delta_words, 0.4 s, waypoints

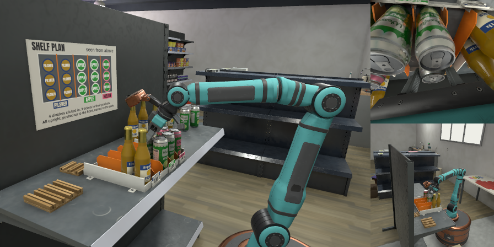R -138 333 949, -52 85 7, -14 -1 -99, 58. Base. Camera 460, 1 26 96, 100 -4 0

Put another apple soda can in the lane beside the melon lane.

R up 2 tipaway 0 open 15 B500500500
